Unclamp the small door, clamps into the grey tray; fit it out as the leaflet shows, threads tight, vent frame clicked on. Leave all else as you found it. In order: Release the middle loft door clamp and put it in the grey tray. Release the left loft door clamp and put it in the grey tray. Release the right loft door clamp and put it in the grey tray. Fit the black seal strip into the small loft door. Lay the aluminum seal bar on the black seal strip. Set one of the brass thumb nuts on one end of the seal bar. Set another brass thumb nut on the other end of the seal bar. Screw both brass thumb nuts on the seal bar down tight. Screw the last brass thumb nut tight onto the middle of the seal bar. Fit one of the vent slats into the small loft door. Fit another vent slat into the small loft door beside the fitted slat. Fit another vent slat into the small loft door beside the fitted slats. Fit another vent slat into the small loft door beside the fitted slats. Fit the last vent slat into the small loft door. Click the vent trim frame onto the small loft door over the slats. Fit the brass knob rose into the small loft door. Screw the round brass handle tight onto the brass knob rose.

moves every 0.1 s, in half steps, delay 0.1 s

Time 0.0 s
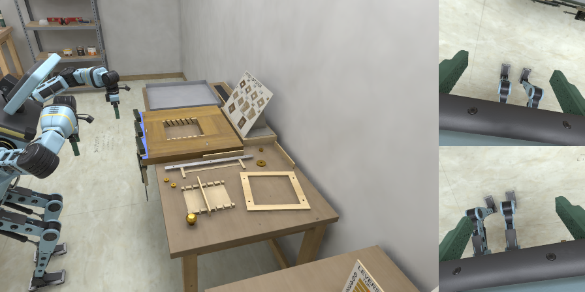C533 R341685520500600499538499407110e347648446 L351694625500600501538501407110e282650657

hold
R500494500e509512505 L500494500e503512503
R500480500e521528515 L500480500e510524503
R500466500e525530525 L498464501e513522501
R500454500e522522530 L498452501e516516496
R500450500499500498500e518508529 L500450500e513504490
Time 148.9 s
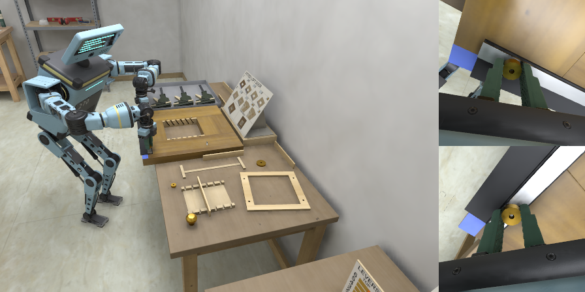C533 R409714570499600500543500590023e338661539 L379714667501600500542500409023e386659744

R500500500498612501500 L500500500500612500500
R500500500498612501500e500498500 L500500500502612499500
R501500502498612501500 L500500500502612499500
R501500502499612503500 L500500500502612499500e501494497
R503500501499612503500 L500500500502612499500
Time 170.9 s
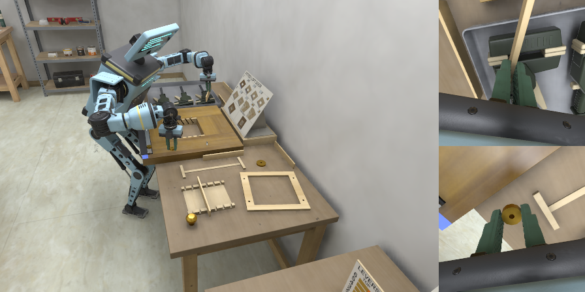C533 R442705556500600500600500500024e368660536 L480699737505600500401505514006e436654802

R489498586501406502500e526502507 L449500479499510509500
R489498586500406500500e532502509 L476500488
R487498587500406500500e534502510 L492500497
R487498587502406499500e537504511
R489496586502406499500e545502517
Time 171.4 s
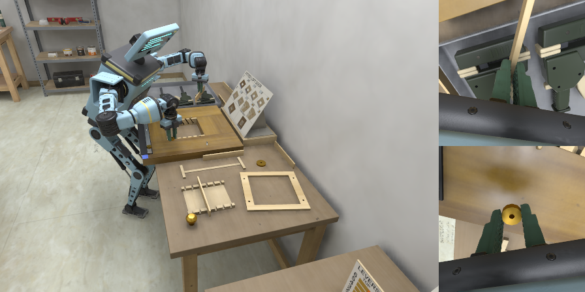C533 R439705580500600499562501578024e375660538 L467698733500600500403500522006e435653803

R489498586501406502500e550504519
R489498586500408500500e554502524
R490498583500410500500
R489498577500416500500
R490498557501438502500
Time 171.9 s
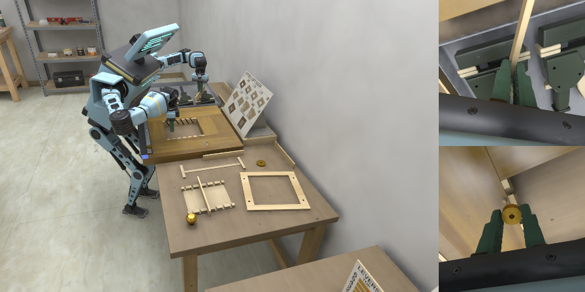C533 R436704604500600499479501598024e389661544 L467698733500600500403500522006e435653803

R495500536503460501500
R498500518502480499500
R500500504500494500500
hold
hold
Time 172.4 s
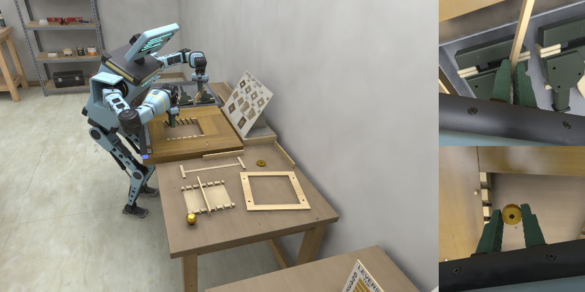C533 R434704613500600500447500585024e396662547 L467698733500600500403500522006e435653803

B499500499
B492503490
B479509475
B465515458
B455520446
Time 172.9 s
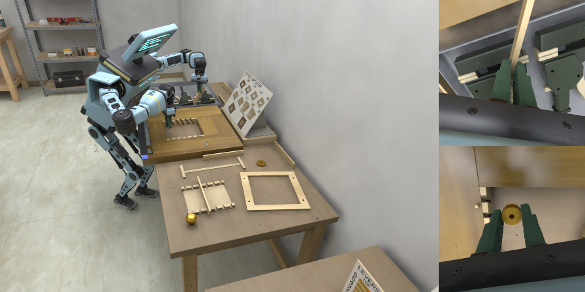C533 R426704612499600500451499587024e388662548 L465699730499600500404499527006e436653802

R495496504 B451522441
B452522443
B459519451
B470513464
B485506481
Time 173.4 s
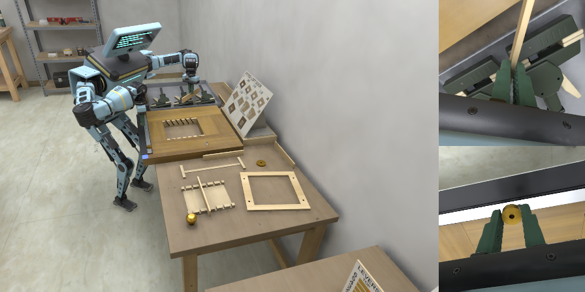C533 R389703616500600500470500595024e339662561 L451698724500600500411500546006e438653799

hold
hold
hold
hold
hold
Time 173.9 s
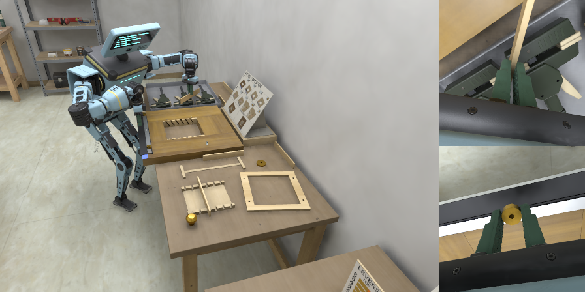C533 R386704616500600500472500596024e332662563 L450699722500600500412500548006e438653798

hold
hold
hold
R503500501
R513506506
R525512509
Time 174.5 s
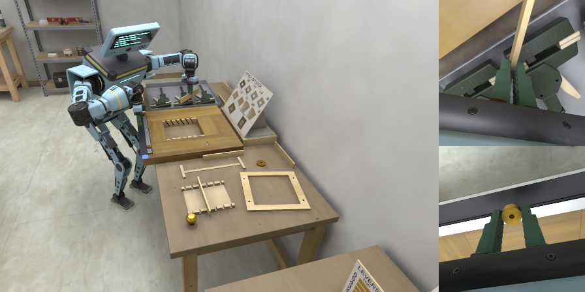C533 R386704616500600500472500596024e332662563 L450698722500600500412500548006e438653798

R535518512
R537522513
R524522508
R510520503
R503514501
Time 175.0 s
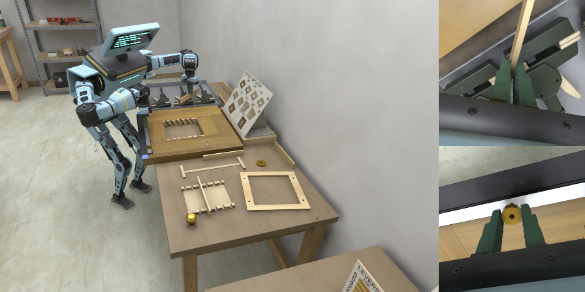C533 R394709619499600500472500596024e339665566 L450699722500600500412500548006e438653798

R500504500
hold
hold
R500500500
R500502500
R502504499
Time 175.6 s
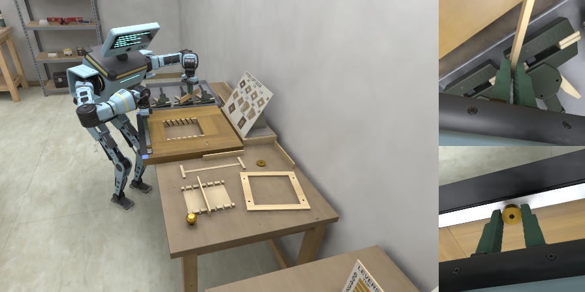C533 R394710619500600500472500596024e339666566 L450698722500600500412500548006e438653798

R502506499
R500508500
R500510500
R500512500
R500512500
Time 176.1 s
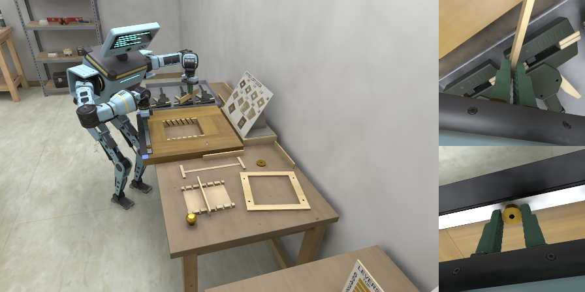C533 R395712619500600500472500596024e339667566 L450698722500600500412500548006e438653798

R500510500
R500500500
hold
hold
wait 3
R502500499499548498500
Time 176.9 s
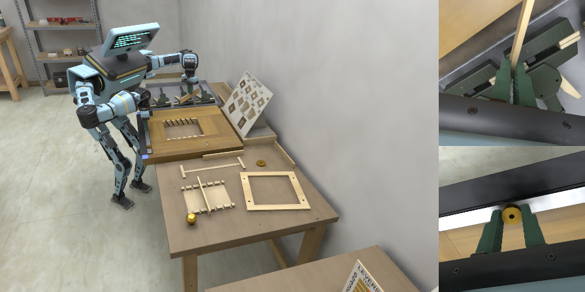C533 R394713619500600500472500596024e339667566 L450698722500600500412500548006e438653798

R502500499501596497500
R502500499502612499500
R502500499500614500500
R502500499500614500500e500502500
R502500499502614499500
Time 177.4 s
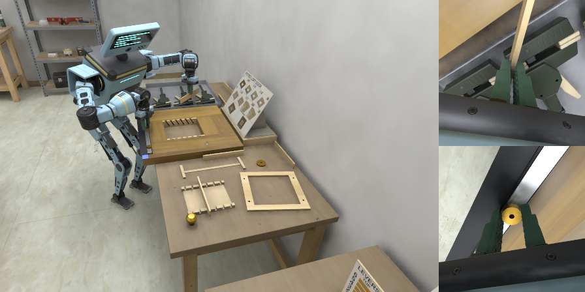C533 R394713619500600500557500582024e338669567 L450698722500600500412500548006e438653798

R502502499502614499500
R502502499502614499500
R503502501502614499500e501504502
R503502501500614500500
R503502501500614500500
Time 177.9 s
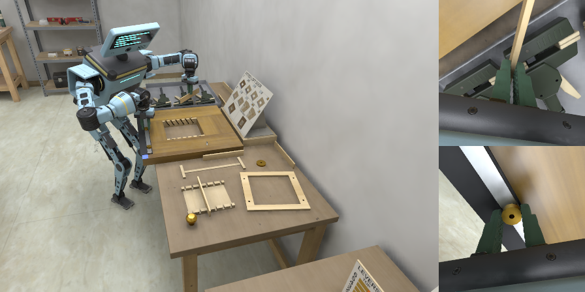C533 R394713619501600500599500489024e338671567 L450698722500600500412500548006e438653798

R503502501502614499500
R503502501502614499500e501504502
R503502501502614499500
R502502499502614499500
R502502499502614499500
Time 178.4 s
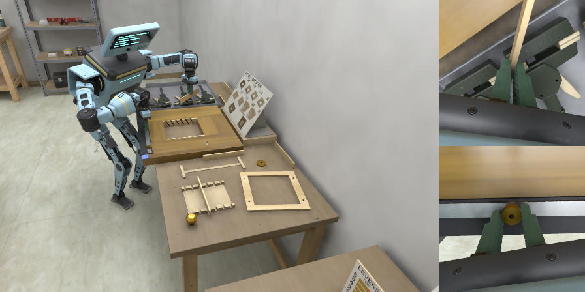C533 R394713619501600500537500407024e338672567 L450698722500600500412500548006e438653798

R504502499502616499500
R504502499502616499500e501504502
R504502499502614499500
R504502499502614499500
R504502499501614497500
